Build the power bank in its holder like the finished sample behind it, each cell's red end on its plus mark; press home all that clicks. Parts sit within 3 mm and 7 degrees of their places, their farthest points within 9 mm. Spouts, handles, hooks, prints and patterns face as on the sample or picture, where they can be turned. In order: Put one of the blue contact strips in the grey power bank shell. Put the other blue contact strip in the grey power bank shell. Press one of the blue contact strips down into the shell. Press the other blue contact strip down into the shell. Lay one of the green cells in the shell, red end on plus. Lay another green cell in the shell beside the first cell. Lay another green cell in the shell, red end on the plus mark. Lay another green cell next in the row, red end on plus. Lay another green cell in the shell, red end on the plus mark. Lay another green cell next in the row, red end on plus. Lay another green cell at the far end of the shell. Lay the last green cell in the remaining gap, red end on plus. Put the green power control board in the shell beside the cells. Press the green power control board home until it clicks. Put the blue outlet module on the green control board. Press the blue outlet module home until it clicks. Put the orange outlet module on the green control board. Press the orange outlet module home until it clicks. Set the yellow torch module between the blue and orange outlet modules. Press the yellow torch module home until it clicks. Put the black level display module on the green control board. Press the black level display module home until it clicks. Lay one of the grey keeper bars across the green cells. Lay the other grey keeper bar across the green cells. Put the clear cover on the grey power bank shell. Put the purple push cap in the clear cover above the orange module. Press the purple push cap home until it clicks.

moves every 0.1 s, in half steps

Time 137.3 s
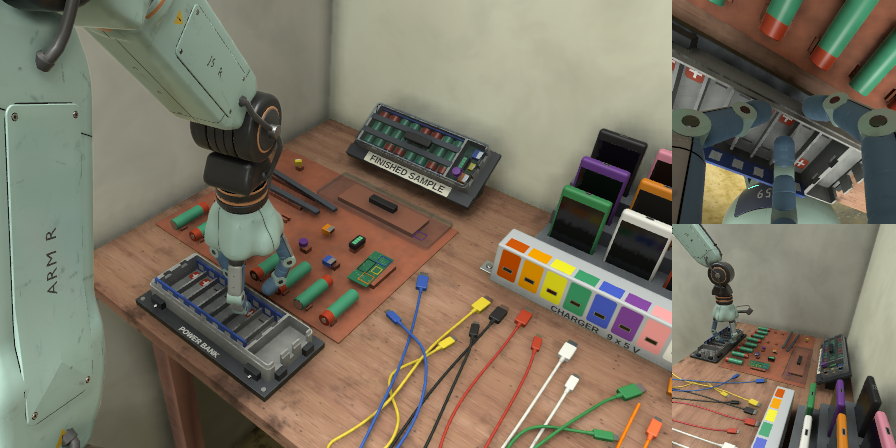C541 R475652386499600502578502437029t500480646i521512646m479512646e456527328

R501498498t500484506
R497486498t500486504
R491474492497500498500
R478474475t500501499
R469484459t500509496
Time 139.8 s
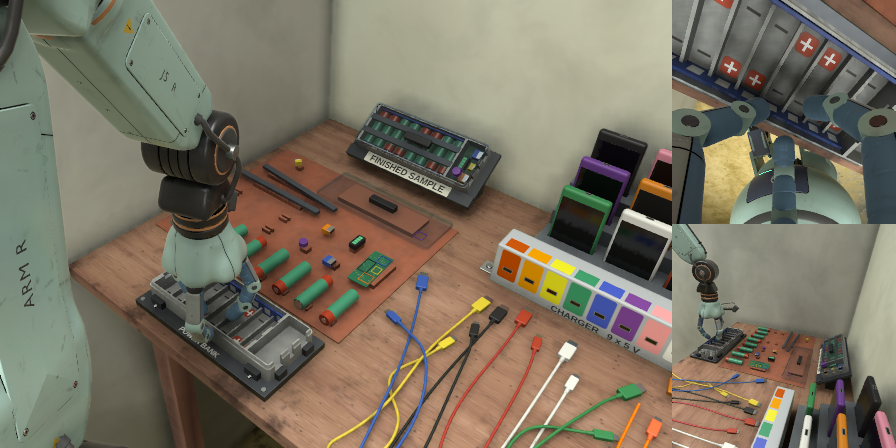C541 R465652374499600502578502437031t500478646i521512646m479512646e452523318

R504500498t500488505
R504486500t500489504
R511476505
R539476513t500500499
R568486519500500500500t500507496
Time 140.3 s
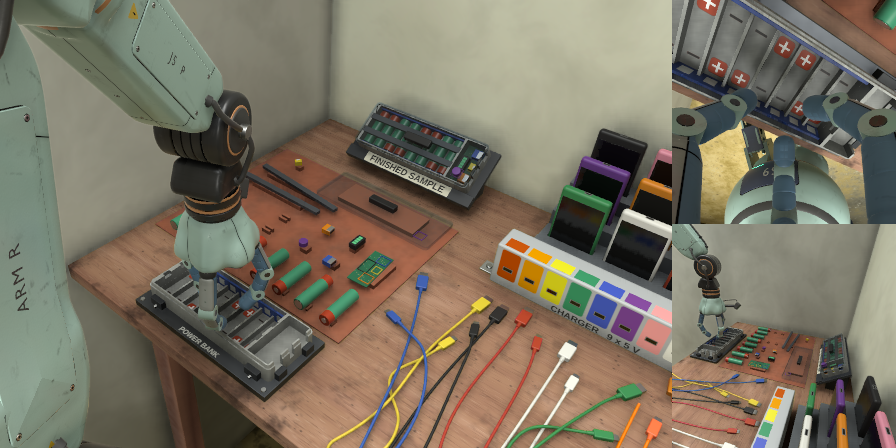C541 R471647376500600500578500437037t500469650i521512646m479512646e452523317

R586498525t500508496
R589504527
R594506528
R594506528499502497500
R584506524
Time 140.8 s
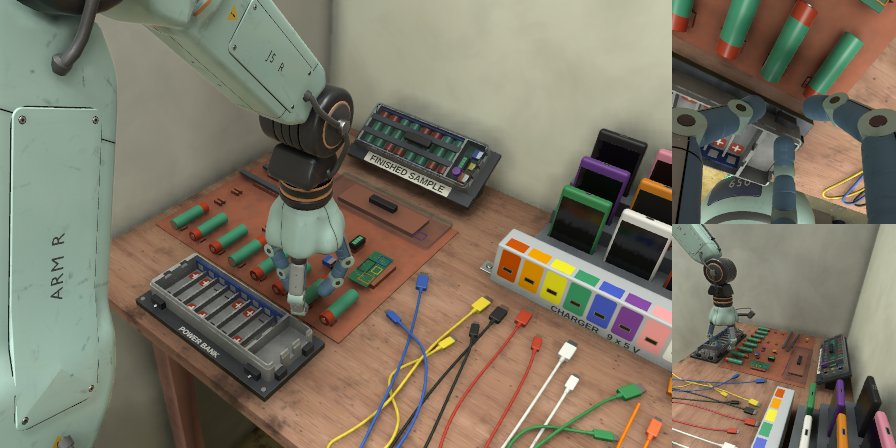C541 R494648383500600500577500437032t500476647i521512646m479512646e460527328

R569506522
R550504514
R532502508
R516500505
hold
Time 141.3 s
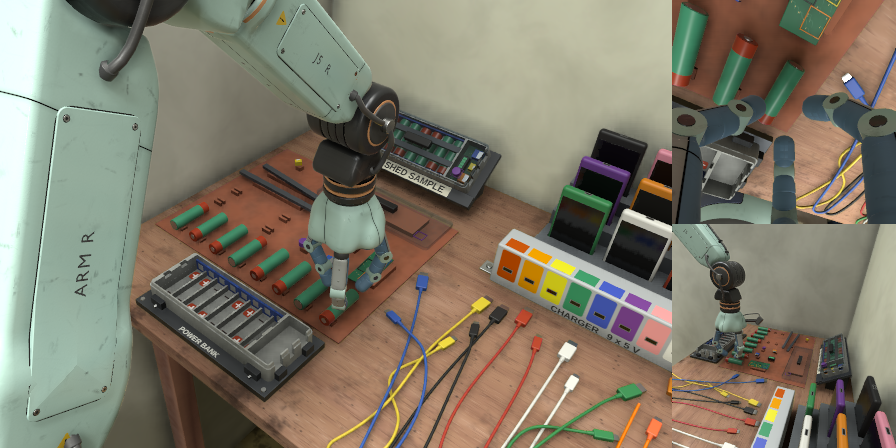C541 R506649387501600500577499437032t500476647i521512646m479512646e466530333

R500500500
hold
R500502500
R500508500
R500518500
R499530502
R499536502
